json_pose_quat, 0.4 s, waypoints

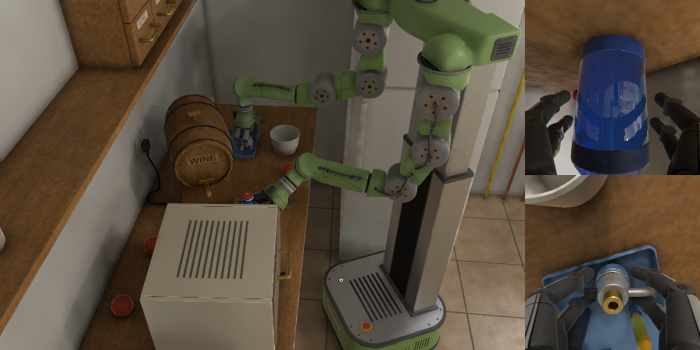R 454 -445 35, 0 0 -100, 65 76 0, 46, tips 18 -31 146, 18 31 146, -18 30 147, -18 -30 147. L 580 41 84, 83 22 -50, -26 97 0, 106, tips 18 61 147, 18 -61 147, -18 -61 147, -18 60 146. Base. Camera 849 1197 1286, -20 -74 -65, -95 30 -4
{"right": {"position": [0.454, -0.445, 0.035], "rotation": [0.002, -0.349, -0.937, -0.001], "gripper": 0.046, "thumb": [0.018, -0.031, 0.146], "index": [0.018, 0.031, 0.146], "middle": [-0.018, 0.030, 0.147], "ring": [-0.018, -0.030, 0.147]}, "left": {"position": [0.580, 0.041, 0.084], "rotation": [0.494, -0.113, 0.860, 0.065], "gripper": 0.106, "thumb": [0.018, 0.061, 0.147], "index": [0.018, -0.061, 0.147], "middle": [-0.018, -0.061, 0.147], "ring": [-0.018, 0.060, 0.146]}, "base": [0.000, 0.000, 0.000]}

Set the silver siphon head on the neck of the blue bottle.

{"right": {"position": [0.456, -0.446, 0.035], "gripper": 0.032, "thumb": [0.018, -0.023, 0.146], "index": [0.018, 0.024, 0.146], "middle": [-0.018, 0.022, 0.147], "ring": [-0.018, -0.022, 0.147]}, "left": {"position": [0.580, 0.040, 0.084], "rotation": [0.490, -0.107, 0.862, 0.067], "ring": [-0.018, 0.061, 0.147]}}
